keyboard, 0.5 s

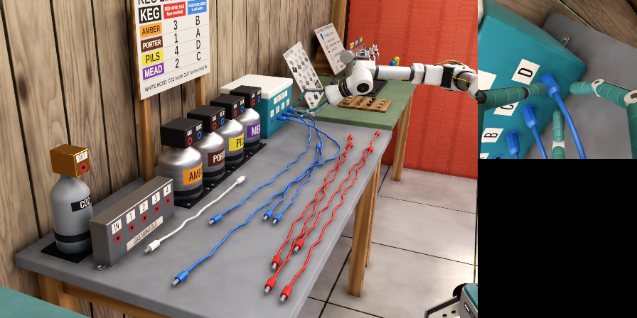R 245 582 1975, -80 50 32, 46 86 -19, 33, tips 0 -21 199, 20 13 200, -20 13 200. Base. Camera 643, 0 37 93, 100 0 0

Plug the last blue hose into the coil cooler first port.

> d15 r34 s23 e3 l1 x3 index -6 -5 -1 middle 4 -6 -1
